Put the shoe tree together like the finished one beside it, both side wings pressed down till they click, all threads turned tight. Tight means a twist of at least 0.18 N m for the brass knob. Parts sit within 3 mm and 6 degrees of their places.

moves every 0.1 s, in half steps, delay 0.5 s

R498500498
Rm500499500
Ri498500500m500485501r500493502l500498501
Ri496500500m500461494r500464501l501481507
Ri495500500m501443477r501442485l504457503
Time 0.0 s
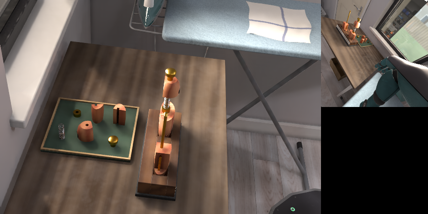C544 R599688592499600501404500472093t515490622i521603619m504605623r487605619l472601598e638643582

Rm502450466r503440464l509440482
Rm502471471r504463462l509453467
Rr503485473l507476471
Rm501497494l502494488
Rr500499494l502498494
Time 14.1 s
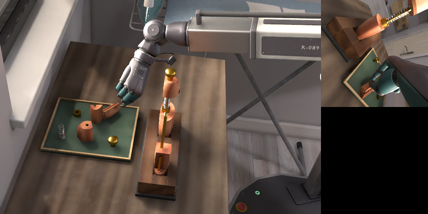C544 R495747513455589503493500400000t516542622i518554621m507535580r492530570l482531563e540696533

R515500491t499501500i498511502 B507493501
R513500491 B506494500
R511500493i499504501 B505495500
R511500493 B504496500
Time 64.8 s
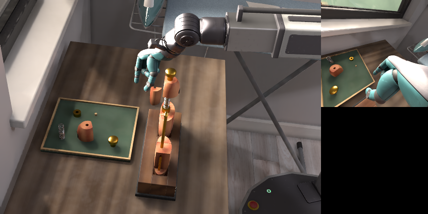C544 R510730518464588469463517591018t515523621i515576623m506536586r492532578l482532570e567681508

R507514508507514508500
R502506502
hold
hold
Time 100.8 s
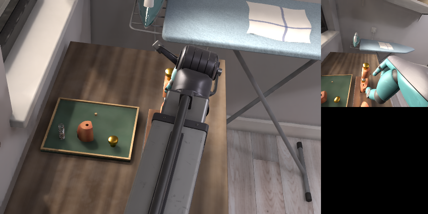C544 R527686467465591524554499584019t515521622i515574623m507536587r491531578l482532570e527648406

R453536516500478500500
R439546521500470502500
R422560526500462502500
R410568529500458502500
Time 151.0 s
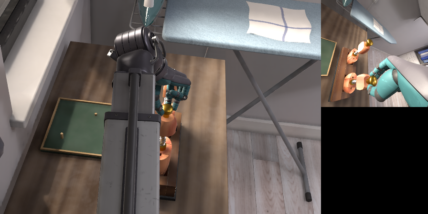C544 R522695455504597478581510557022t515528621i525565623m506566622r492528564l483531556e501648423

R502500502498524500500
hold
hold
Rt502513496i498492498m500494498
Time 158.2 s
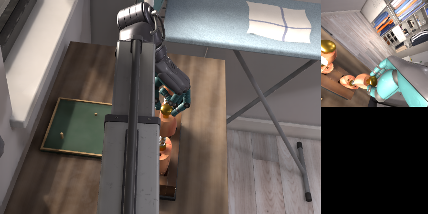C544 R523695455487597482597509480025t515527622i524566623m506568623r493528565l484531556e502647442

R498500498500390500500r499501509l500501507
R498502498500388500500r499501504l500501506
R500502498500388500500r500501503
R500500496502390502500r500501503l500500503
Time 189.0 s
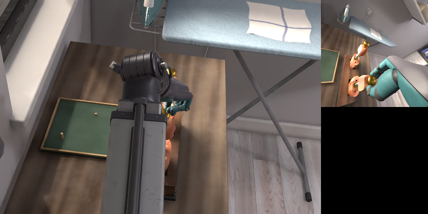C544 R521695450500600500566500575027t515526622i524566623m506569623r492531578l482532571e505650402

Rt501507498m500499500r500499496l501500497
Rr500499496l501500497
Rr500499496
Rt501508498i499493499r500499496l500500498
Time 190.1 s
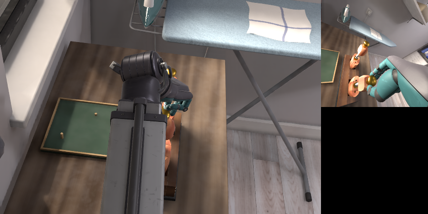C544 R521695450500600500567500575024t515527622i524565623m506566622r492528566l483530558e505650402

R508502519
R508504523
R508502523
R508502519
R505502514t502507498i498490498m500498499
hold
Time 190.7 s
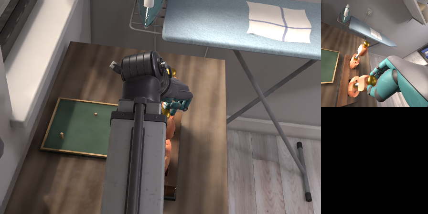C544 R522695451500600500567500575023t515528622i524566623m506566621r492528564l483531557e506650404

R502500504
R502500502
hold
hold
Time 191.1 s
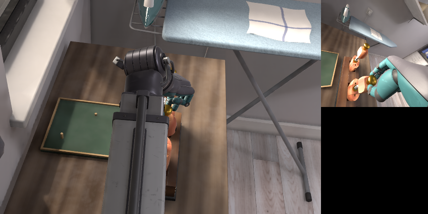C544 R523696455500600500567501575023t514528621i524566623m506566622r492528564l483531557e507650408

Rt503514496i499489498m500496499r499501499l501500501
Rt504520494i498486497m500493498
hold
Rt504521493i498485496m499493498
Ri498486496
Rt504520493m500494498r500500498
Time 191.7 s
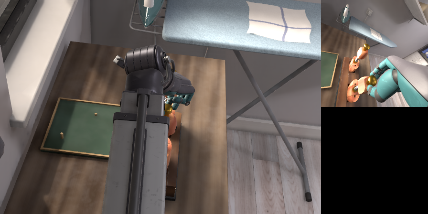C544 R523696455500600500566500575022t515528621i524565623m506565621r492529564l483531557e507650408

hold
hold
R502504502
R502508502502502500500
R502506502500506500500t504521493i497485496l501500500
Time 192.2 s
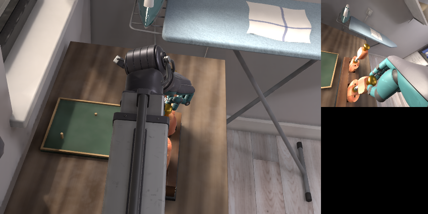C544 R523696455500600500567500575021t515528621i525564623m506564621r492529564l483531557e507650408

R502506502500514500500t504524491i497483495m499492497
R502506502500522500500t505526490i496481495m499491496
R500506502500526500500t506527489m499490496
R500506502500528500500m500490496
R500506502500530498500t508526490i498483495m500491496
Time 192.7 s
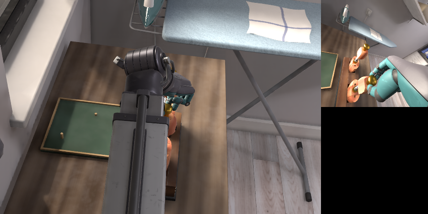C544 R523696455500600500568500573021t515528621i525564623m506564621r492529564l483531557e506651408

R502506502500526498500t510524491i498484496m500492497
R502506502500518500500t511522492i497486496
R502506504498510500500t512520494i497488497m500493498
Rt512518494i497489497m500494498
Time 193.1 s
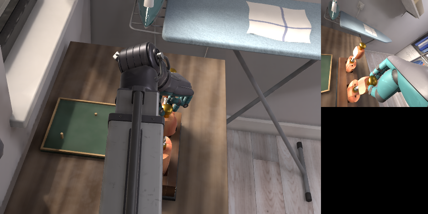C544 R523696455500600501579500561020t511528621i523563623m505564621r492529564l483531556e503651411

R502506502500502500500t513517495m500495498
Rt513516495i497490497
R502506502500504500500
R500506502500508500500i497489497
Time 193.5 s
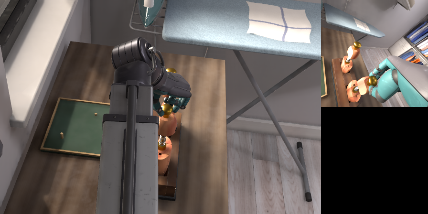C544 R523696455500600500587500550020t510528621i524562623m506564621r492529564l483531556e501651414

R502504502500514500500t512522492i497486496m500492497
R502504502500518500500t508527490i497485496m500490497
R502502500500518500500t503527489i498485496m500489496
hold
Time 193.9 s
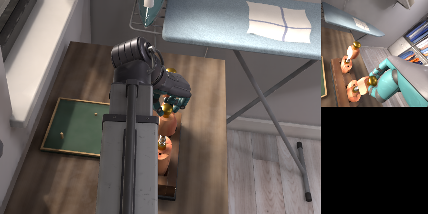C544 R523696455500600500587500549021t515527622i524562623m506565621r492529564l483531556e501651414

Rt499522491i498489497m500491496
Rt498517494i498493498m500494498
Rt497512496i498495499m500496499
Rt498508497i499497499m500498499
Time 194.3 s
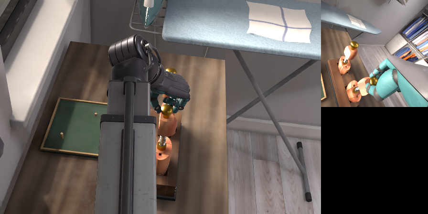C544 R523696456500600501592499539017t521530622i524559622m506564621r492529564l483531556e499651416

Rt500503499i500499499m500499499r500500499l500500501
Rt501500500i501500500m500499500r500500501l500500501
R502502502t501500500m500500499r499500500l501500500
Rt501500500i500501500m500501500r500500499l501500500
Rt500499500r500500499
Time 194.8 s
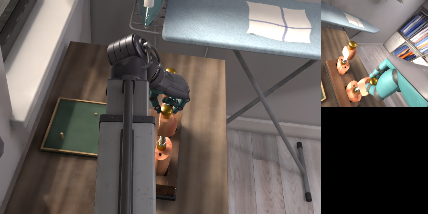C544 R523696455500600501592499538020t521528622i524560622m506565622r492529564l483531557e499651416

Rt500497500i499503501m500503501
Rt498494500i500509501m500507501r500500503l500499504
Rt496492500i500514500m500511501l500499506
Rt496494500i500513500r499501509l500500506
Rt497497500i500507499l500501505
Rt498499500i500502499m500501500l500502508
Rm500499500r500502505l500502507
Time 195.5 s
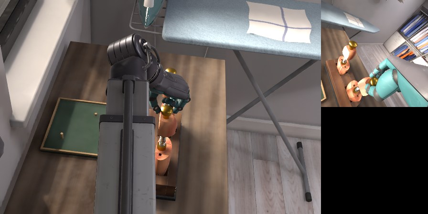C544 R523697456500600501592500538024t521526622i523563623m506568622r492529564l483531556e499651417

Rt499500500r500501503l500501502
Rr500501502l500501502
Rl500501502
R502498502l500500503
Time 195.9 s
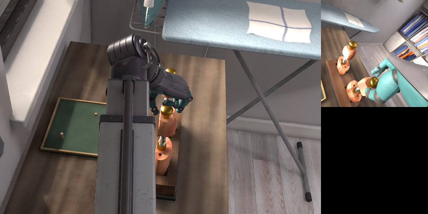C544 R523697456500600501592500538043t517519622i523576624m506578623r492529573l483531564e499651417

R502496502
R502496500
R502498500
hold
hold
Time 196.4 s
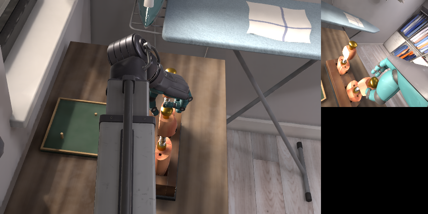C544 R523696456500600501592500538042t515519622i523576623m506577623r492531578l482532569e499651417

Rt500496500i500504500m500504500
Rt500493500i500508500m500507500
Rt500492500i500508500m500508500
R502498502
R502484502
R502470500
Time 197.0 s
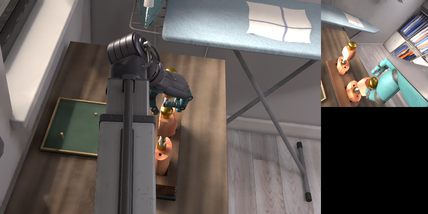C544 R523696455500600501592500538044t515518622i523577623m506577623r492531578l482532570e499650417

R506460494
R509456487
R514458475
R517462465
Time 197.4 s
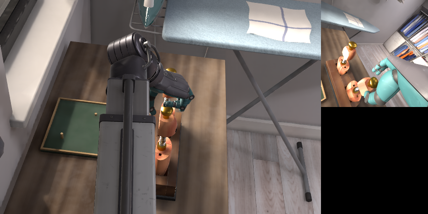C544 R523694456500600501592499538059t515511622i523585623m506585623r492531578l482532570e499649417

R517472465
R514480473498500500500
R509490487
R504496498
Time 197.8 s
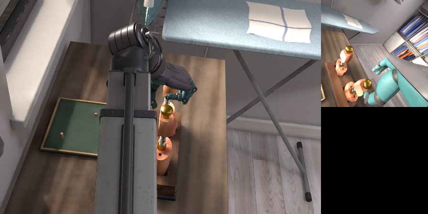C544 R524687453500600501592499538059t515510622i523585623m506585623r492531578l482532570e500642414

hold
hold
hold
hold
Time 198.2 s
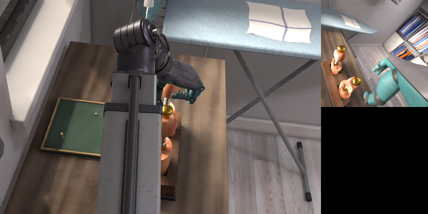C544 R527681446500600500592500538059t515510622i523585623m506585623r492531578l482532570e503638408

hold
hold
hold
hold
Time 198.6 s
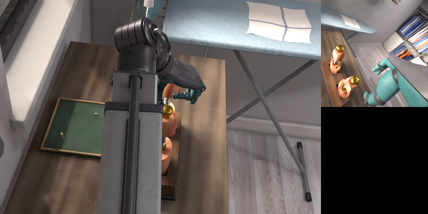C544 R527681446500600500592500538059t515510622i523585623m506585623r492531578l482532570e502638408

hold
hold
hold
hold
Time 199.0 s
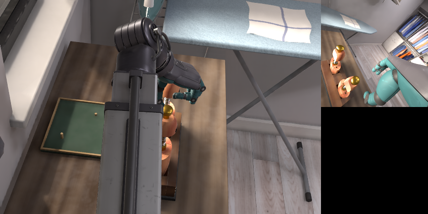C544 R527681446500600500592500538059t515510622i523585623m506585623r492531578l482532570e502638409

done
